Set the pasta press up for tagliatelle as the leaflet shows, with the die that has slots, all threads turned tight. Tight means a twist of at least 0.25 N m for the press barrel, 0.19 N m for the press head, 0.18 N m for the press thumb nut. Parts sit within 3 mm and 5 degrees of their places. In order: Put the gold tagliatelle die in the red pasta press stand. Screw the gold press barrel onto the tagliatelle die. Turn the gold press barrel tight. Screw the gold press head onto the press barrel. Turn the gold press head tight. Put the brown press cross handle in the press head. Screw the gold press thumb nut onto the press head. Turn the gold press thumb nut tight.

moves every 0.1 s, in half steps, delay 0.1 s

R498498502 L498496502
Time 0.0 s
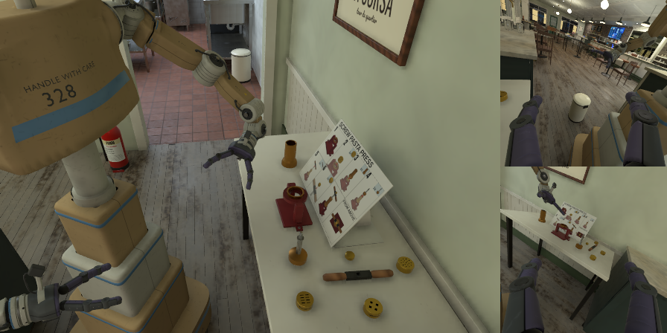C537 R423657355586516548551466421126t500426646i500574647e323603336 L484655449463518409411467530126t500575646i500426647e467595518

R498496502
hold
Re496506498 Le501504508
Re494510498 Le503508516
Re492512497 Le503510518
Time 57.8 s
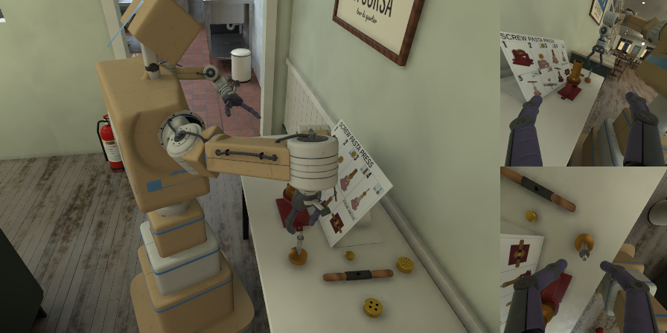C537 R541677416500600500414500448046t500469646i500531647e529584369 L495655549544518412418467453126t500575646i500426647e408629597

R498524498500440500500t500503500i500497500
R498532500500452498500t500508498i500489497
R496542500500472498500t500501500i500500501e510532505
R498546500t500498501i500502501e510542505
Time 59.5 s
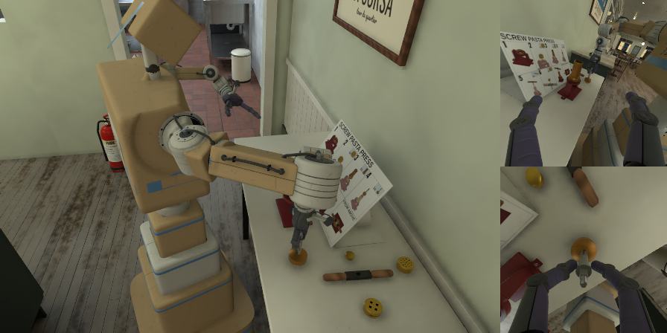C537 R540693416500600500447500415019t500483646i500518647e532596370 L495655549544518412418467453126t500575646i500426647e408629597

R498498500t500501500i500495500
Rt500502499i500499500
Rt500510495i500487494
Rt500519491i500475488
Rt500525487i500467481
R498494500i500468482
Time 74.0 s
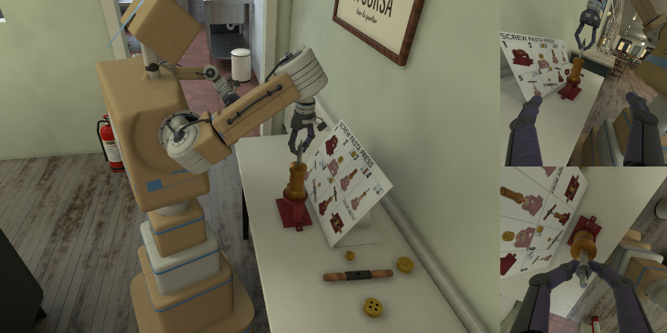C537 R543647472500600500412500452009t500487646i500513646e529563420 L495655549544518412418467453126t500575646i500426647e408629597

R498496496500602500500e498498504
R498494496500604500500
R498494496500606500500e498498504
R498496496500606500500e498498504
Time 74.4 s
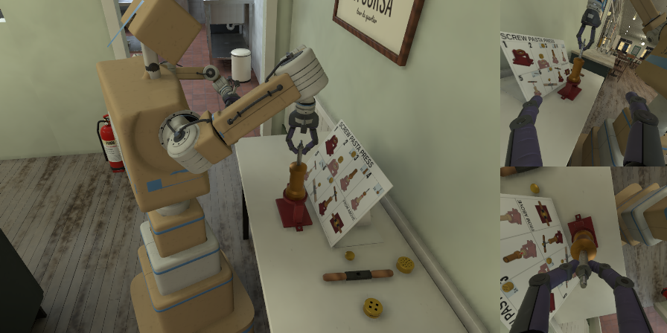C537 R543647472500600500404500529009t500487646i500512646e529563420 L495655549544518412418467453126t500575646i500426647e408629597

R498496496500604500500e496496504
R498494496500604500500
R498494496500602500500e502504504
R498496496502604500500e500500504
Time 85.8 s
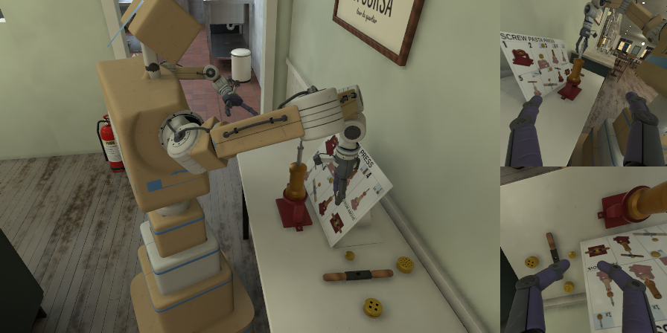C537 R568662430499600501511499599042t500470646i500529647e534572392 L495655549544518412418467453126t500575646i500426647e408629597

R536574436500492498500e515564479
R534574438500492498500e513564483
R534574438500490498500e511564489
R534576438498490498500e510566493
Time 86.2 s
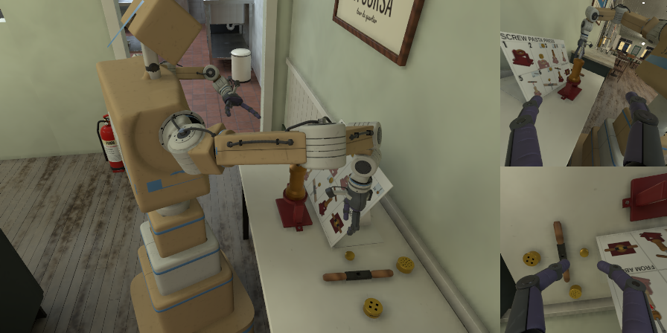C537 R576679416499600501504499600042t500470646i500529647e537586386 L495655549544518412418467452126t500575646i500426647e408629597

R534578440500490498500e508566503
R532578446500490498500e505566512
R529574454500490498500
R518560469500492498500
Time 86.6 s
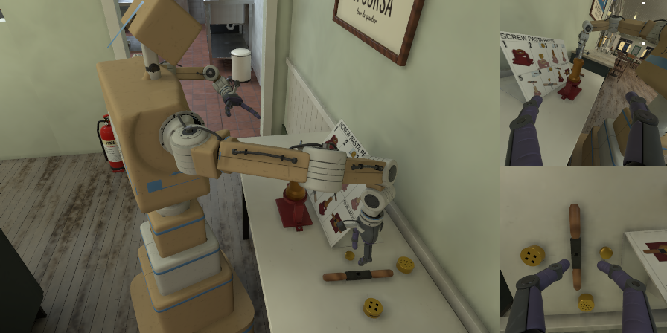C537 R584697404499600500496500600042t500470646i500529647e538600386 L495655549544518412418467452126t500575646i500426647e408629597

R509546483500492496500
R502522494
hold
R498498502
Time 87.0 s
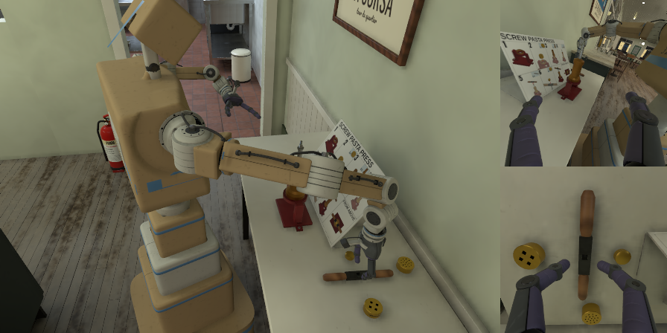C537 R586705400500600500492500600042t500470646i500529647e539607388 L495655549544518412418467453126t500575646i500426647e408629597

R498496502500500500500
R498496502
hold
R496500500
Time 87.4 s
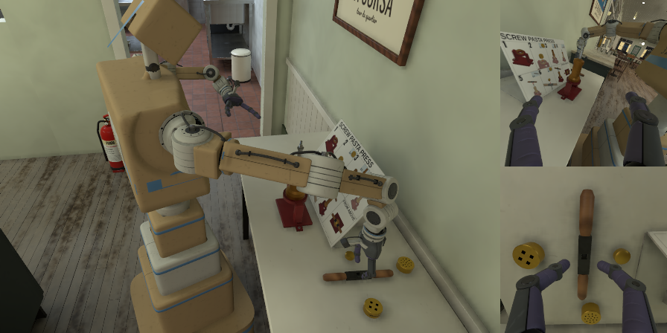C537 R586705400500600500492500600042t500470646i500529647e539607389 L495655549544518412418467453126t500575646i500426647e408629597

R496508502
R496518502
R496526502
R498528500
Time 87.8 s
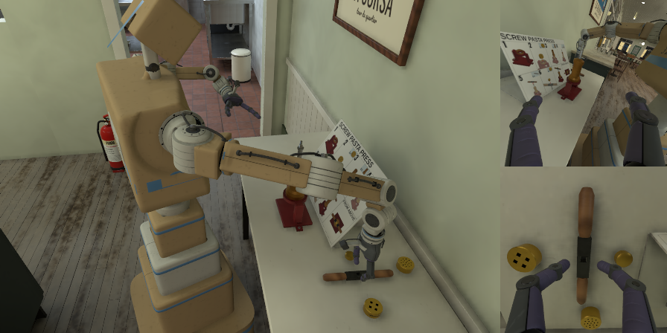C537 R586709401500600500492500600042t500470646i500529647e539609390 L495655549544518412418467453126t500575646i500426647e408629597

R498524500
R496518500
R496508500
hold
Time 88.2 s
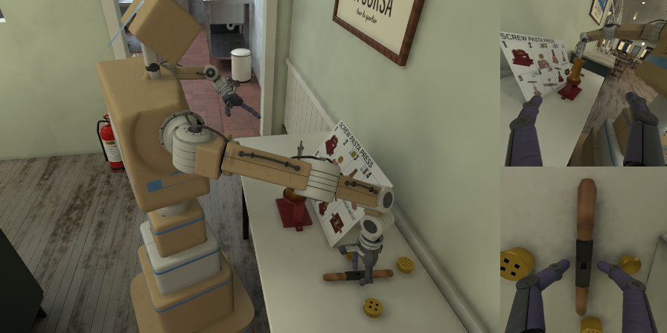C537 R586714400500600500492500600042t500470646i500529647e539614393 L495655549544518412418467453126t500575646i500426647e408629597

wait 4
R496496500
R496496502
hold
R496496500
hold
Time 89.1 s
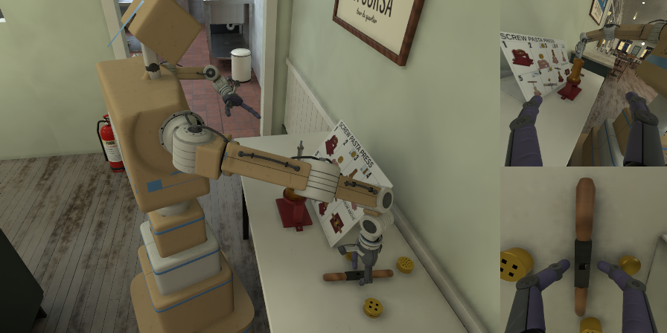C537 R586714401500600500492500600042t500470646i500529647e539614393 L495655549544518412418467453126t500575646i500426647e408629597

Rt500505500i500495500
hold
Rt500505500i500495500
Rt500504500i500495500
Rt500504500i500495500
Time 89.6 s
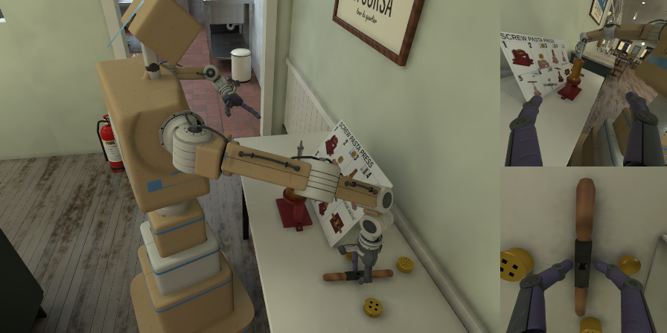C537 R586714401500600500492500600032t500476646i500524647e539614393 L495655549544518412418467453126t500575646i500426647e408629597

Rt500504500i500495500
Rt500504500i500495500
Rt500499500i500495500
Ri500494500
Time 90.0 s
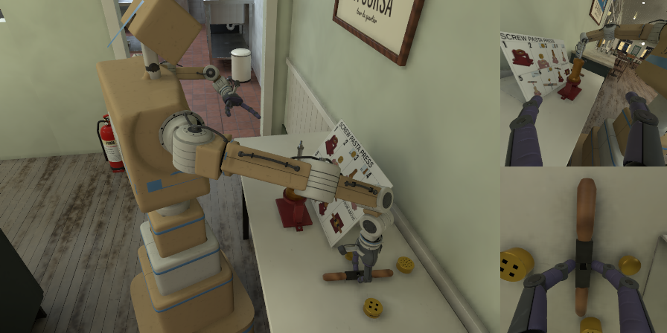C537 R586714401500600500492500600022t500480646i500519647e539614393 L495655549544518412418467453126t500575646i500426647e408629597

Rt500505498i500493497
Rt500516495i500481491
Rt500524491i500471484
R496492500t500524489i500468482
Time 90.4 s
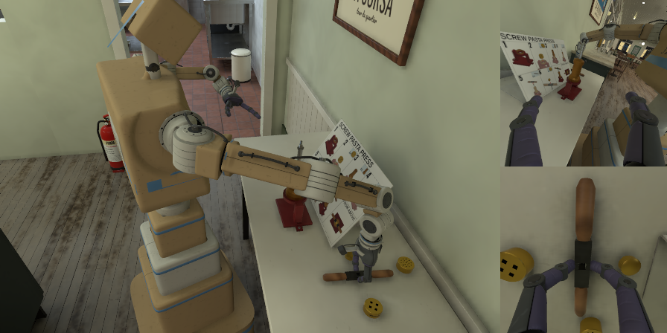C537 R586714401500600500492500600019t500481646i500516646e539614393 L495655549544518412418467453126t500575646i500426647e408629597

R494472502500496500500
R490450501500488500500i500467482
R476428506500478500500
R461410514500470500500
